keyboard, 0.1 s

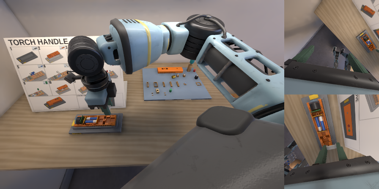R -127 330 228, 1 100 0, -4 0 100, 30. L -416 149 19, 0 100 0, 83 0 56, 110. Base. Head -34 48. Camera 414, 0 74 67, 100 0 0

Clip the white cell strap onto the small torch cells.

R> a19 f2 s7 x9
